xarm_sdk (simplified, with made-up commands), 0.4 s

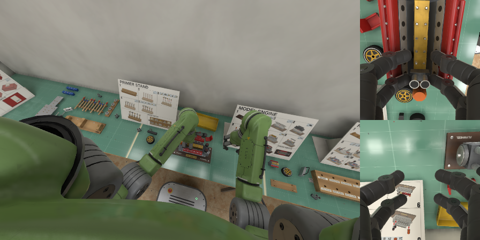R 401 -190 191, 0 0 -100, 0 100 0, 38, tips 18 -27 147, 18 27 146, -18 27 146, -18 -27 147. L 386 38 139, 0 -8 -100, -100 -1 0, 23, tips 18 20 146, 18 -18 146, -18 -20 146, -18 20 146. Base. Camera 98 17 854, 50 13 -85, 26 -97 0
right.set_servo_cartesian([400.7, -190.2, 190.8, -179.8, 0.1, -179.9])
right.set_gripper_position(259)
right.move_thumb(18.3, -27.3, 146.5)
right.move_index(18.4, 27.2, 146.3)
right.move_middle(-18.4, 27.1, 146.3)
right.move_ring(-18.4, -26.9, 146.6)
left.set_servo_cartesian([386.2, 38.5, 138.9, 179.8, -4.5, -89.5])
left.set_gripper_position(153)
left.move_thumb(18.4, 20.2, 146.1)
left.move_index(18.4, -18.5, 145.8)
left.move_middle(-18.4, -19.6, 145.8)
left.move_ring(-18.4, 19.6, 146.0)
base.move(0.0, 0.0, 0.0)

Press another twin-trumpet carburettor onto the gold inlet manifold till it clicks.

right.set_servo_cartesian([405.4, -202.8, 189.1, -179.8, 0.0, -180.9])
right.move_thumb(18.3, -26.8, 146.5)
right.move_index(18.4, 26.8, 146.3)
right.move_middle(-18.4, 26.7, 146.2)
right.move_ring(-18.4, -26.5, 146.5)
left.set_servo_cartesian([386.7, 40.4, 149.1, 179.7, -4.6, -89.5])
left.set_gripper_position(208)
left.move_thumb(18.4, 23.1, 146.5)
left.move_index(18.4, -23.2, 147.0)
left.move_middle(-18.4, -24.6, 146.8)
left.move_ring(-18.4, 23.7, 146.7)
base.move(0.0, 0.1, 0.0)
